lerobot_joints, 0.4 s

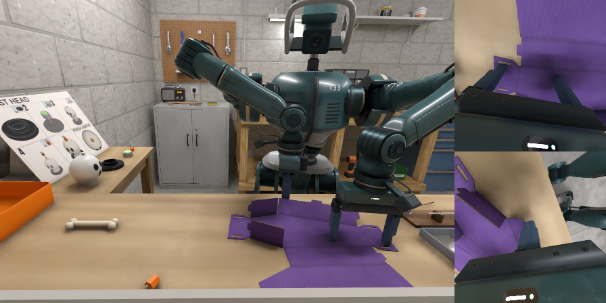R joints 116 25 -121 119 -76 62 -1, 354 -81 38, -1 0 -100, -100 9 1, 0. L joints 110 17 -125 91 -70 62 -112, 474 70 14, 1 0 -100, 7 -100 0, 100. Torso joints 338. Base. Camera 938 -144 341, -94 -16 -31, -18 98 2
{"right_j1.pos": 116.0, "right_j2.pos": 25.4, "right_j3.pos": -121.4, "right_j4.pos": 119.4, "right_j5.pos": -76.4, "right_j6.pos": 62.3, "right_j7.pos": -1.2, "right_grip.pos": 0, "left_j1.pos": 109.6, "left_j2.pos": 16.6, "left_j3.pos": -124.9, "left_j4.pos": 91.2, "left_j5.pos": -69.7, "left_j6.pos": 62.1, "left_j7.pos": -112.1, "left_grip.pos": 91, "t1.pos": 337.9, "forward.pos": 0.0, "left.pos": 0.0, "turn_left.pos": 0.0}

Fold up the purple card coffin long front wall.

{"right_j1.pos": 113.9, "right_j2.pos": 25.4, "right_j3.pos": -120.2, "right_j4.pos": 109.0, "right_j5.pos": -74.1, "right_j6.pos": 65.4, "right_j7.pos": -11.2, "right_grip.pos": 1, "left_j1.pos": 107.8, "left_j2.pos": 15.9, "left_j3.pos": -125.8, "left_j4.pos": 90.4, "left_j5.pos": -70.6, "left_j6.pos": 60.9, "left_j7.pos": -112.6, "left_grip.pos": 91, "t1.pos": 336.6, "forward.pos": 0.1, "left.pos": 0.1, "turn_left.pos": 0.0}
